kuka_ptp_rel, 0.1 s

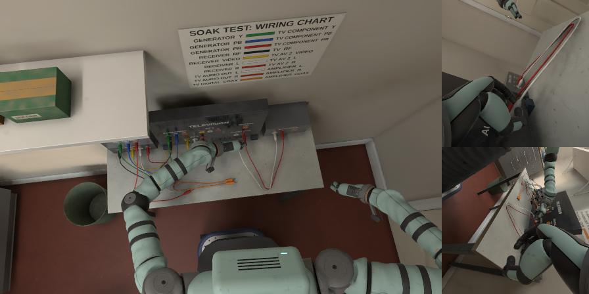R joints 81 127 -107 130 152 -26 -105, 344 -401 124, 39 -12 -91, 28 96 0, 8, tips 15 25 90, 15 55 92, 5 37 62. L joints 66 36 -64 85 98 -28 -44, 560 -49 66, 37 -35 -86, 1 93 -37, 1, tips 15 -29 90, 15 -48 92, 5 -37 53. Torso joints 200. Base. Camera 226 63 1218, 28 -3 -96, -11 -99 0

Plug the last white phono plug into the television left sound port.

L: GRIP(0.0)
